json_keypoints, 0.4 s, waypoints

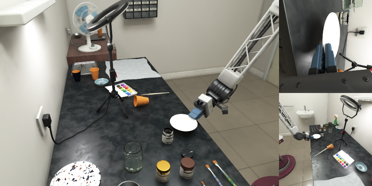R 700 248 42, 51 76 -40, 22 34 91, 5. Camera 659 1019 587, 32 -81 -49, -93 -36 -2
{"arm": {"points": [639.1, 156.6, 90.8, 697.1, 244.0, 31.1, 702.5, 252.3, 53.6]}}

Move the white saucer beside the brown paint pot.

{"arm": {"points": [611.7, 218.3, 95.5, 660.1, 312.6, 38.3, 663.8, 319.8, 56.9]}}
